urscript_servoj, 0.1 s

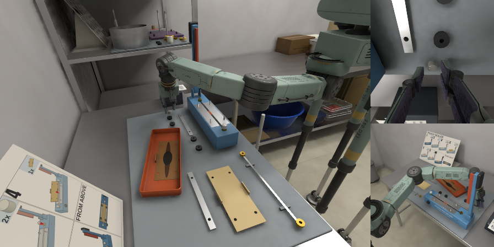R joints -34 100 87 79 72 79 -151, 837 -139 847, 8 -30 -95, 96 27 0, 31. Torso joints 563. Base. Camera 749 674 1281, 2 -84 -55, -100 2 -6
servoj([-0.5857, 1.7458, 1.5200, 1.3721, 1.2561, 1.3765, -2.6289])
rq_move(189)
set_torso([0.563])
set_base([0.000, 0.000, 0.0000])

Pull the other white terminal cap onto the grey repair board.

servoj([-0.5852, 1.8126, 1.4836, 1.3495, 1.2163, 1.4649, -2.6318])
